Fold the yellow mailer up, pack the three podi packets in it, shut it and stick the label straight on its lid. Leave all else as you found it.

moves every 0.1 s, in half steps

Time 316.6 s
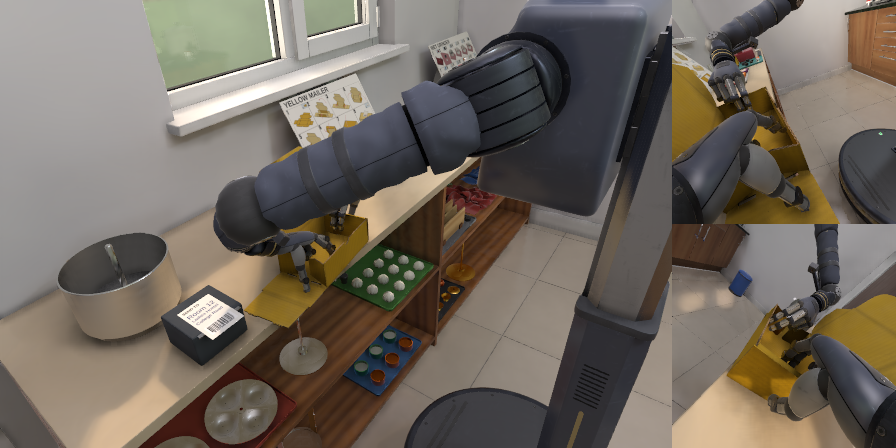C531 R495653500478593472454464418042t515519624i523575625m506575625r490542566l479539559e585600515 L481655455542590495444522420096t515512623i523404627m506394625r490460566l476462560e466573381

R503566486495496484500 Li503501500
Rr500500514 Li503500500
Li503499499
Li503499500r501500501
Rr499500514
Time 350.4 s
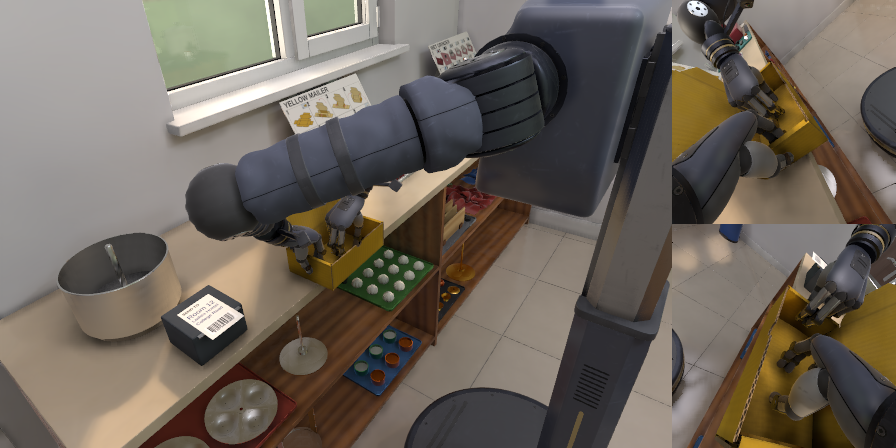C531 R498660481500600499429499430036t514523624i524574626m507574625r490540566l479539559e589602515 L475654454501600504437503422004t516454623i523435624m506435623r489457555l478458551e462563370

R503514520499514497500 L502506501494500494500t503470485i499510497m499509496
R500512525501514498500i500498500 L498500508497500494500
R488512539502510496500t501499501m500500501 L485498528i499511497m499510496
R475512550t501498501m499499501 L471498546i499512496
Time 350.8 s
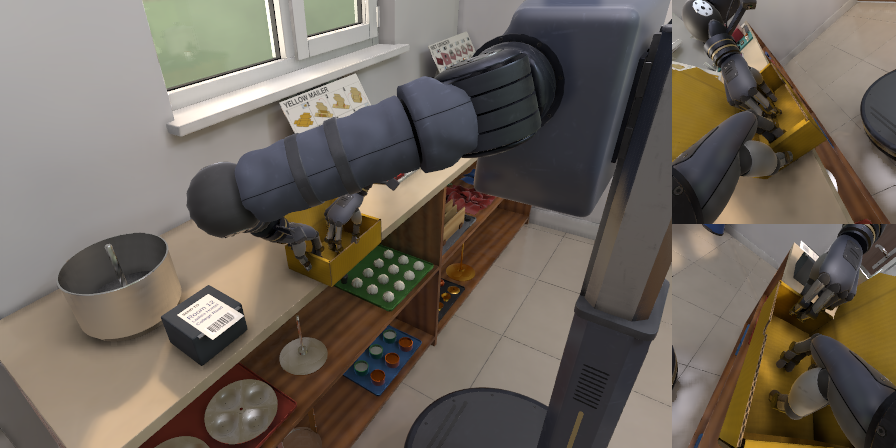C531 R496660487500600498423499436035t516524624i524572626m507575625r490540566l479539559e591602516 L473653458503600503437504423004t515452623i523433625m506434624r489457556l478458551e462564373

R469512558t500497501 L463500552498502499500
R467512557501502498500 L463496552
R470512556t498496501i499501500 L463496551
R470512556t497496501m500500501 L463498552499500497500
